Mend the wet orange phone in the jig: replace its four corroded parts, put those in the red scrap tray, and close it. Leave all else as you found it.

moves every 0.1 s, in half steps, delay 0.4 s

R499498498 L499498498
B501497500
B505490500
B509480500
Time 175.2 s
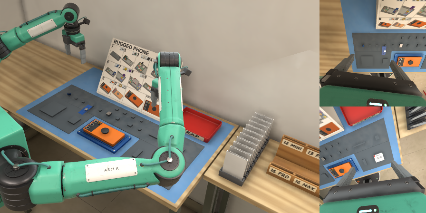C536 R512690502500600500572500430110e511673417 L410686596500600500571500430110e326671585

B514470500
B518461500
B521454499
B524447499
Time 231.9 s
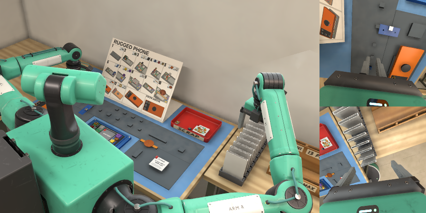C536 R592690472500600499572500430110e590673387 L404732596500600500443500418018e337675532

hold
hold
hold
hold
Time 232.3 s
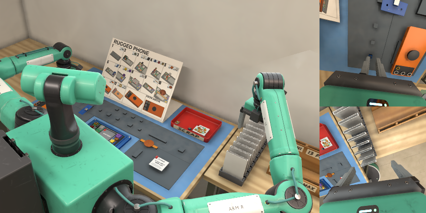C536 R592690472500600499572500430110e590673387 L393736602500600500443500418018e334674530

L505510503500502500500
L508522511
L506526509500502500500
L502522502
L499512496
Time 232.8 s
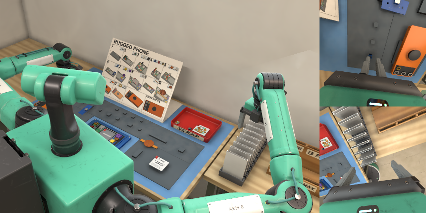C536 R592690472500600499572500430110e590673387 L393737602500600500443500418018e334674529

hold
L500498498
L500498498500500500496
hold
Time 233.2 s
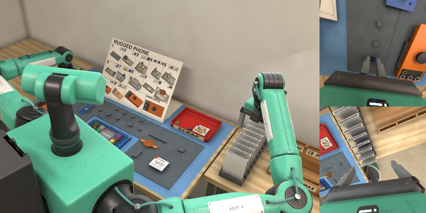C536 R592690473500600499572500430110e590673387 L394742604500600500442500418018e336675531

L500496498500500500496
hold
L500496498500500500497
hold
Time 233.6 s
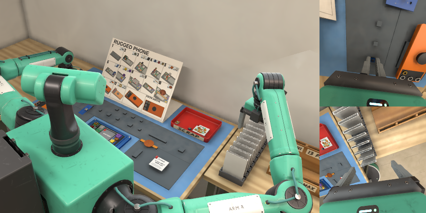C536 R592690472500600499572500430110e590673387 L394743604500600500442500418014e336675531

L500498498502500500497
L500500498
L499502496500500500500
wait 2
L501476494500500500496
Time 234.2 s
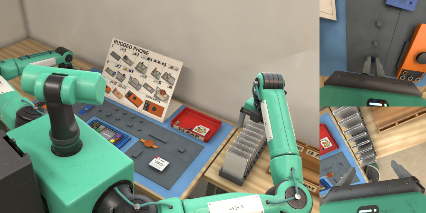C536 R592690472500600499572500430110e590673387 L394742604500600500442500418012e336675531

L506454487
L518446463
L534456432
L543472412
L547488403
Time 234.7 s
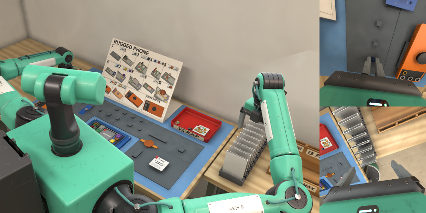C536 R592690472500600499572500430110e590673387 L394741604500600500442500418012e336675531

L549498401e488502490
L549500401498498498500e493504495
L549498399e498502498
L549496399e501500504
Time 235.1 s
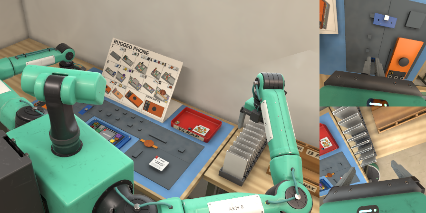C536 R592690472500600499572500430110e590673387 L400732592500600501442501418012e332673527

L549498399e507502507
L549500401e512504514
L549500401e519506519
L549500401
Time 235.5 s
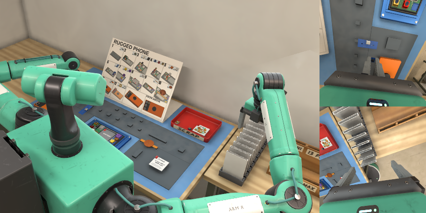C536 R592690472500600499572500430110e590673388 L411732571500600500443500418012e329673525

L546506406
L541512416
L528522445
L510528474
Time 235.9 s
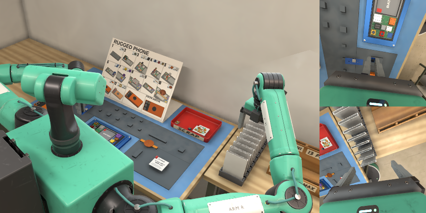C536 R592690472500600499572500430110e590673388 L421732550500600500443500418012e331673526

L501520492500498500500
hold
L500500498
hold
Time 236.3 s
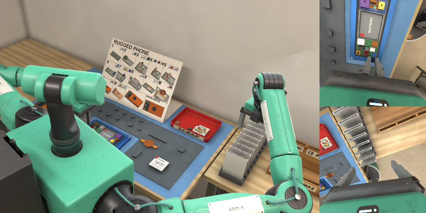C536 R592690472500600499572500430110e590673388 L430735534500600500443500418012e336675532

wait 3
L502504498
L501510496
L501512496
L500508498
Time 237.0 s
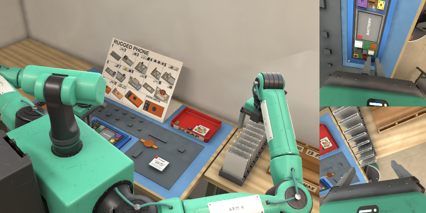C536 R592690472500600499572500430110e590673387 L430738533500600500444500417012e337676532

L500504500
L500504498
hold
hold
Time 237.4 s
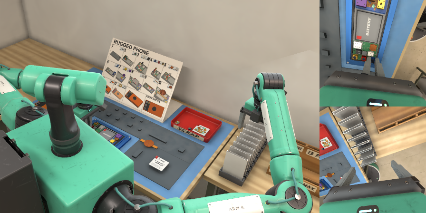C536 R592690472500600499572500430110e590673387 L430741533500600500444500417012e337676532

L500498498
hold
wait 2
L500498498500500500514
L500498498500500500506
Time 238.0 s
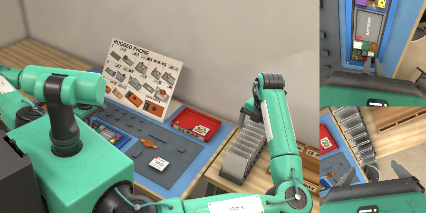C536 R592690472500600499572500430110e590673387 L430741533500600500444500417012e337676532

hold
hold
L502490498
L505470495
L509458493500496500500
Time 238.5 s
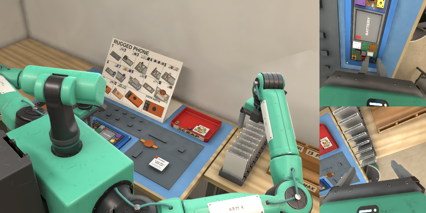C536 R592690472500600499572500430110e590673388 L430741533500600500444500417018e337676532

L512466488500482500500
L516480487500470500504
L520490485500462500500
L522494484500462500497
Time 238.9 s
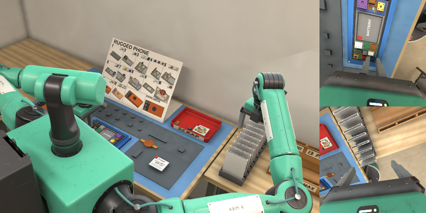C536 R592690472500600499572500430110e590673387 L431737533500600500444500417018e337676533

L524496484500462500500
L524498484500462500500
L523498482500462500500
L523498482500462500500
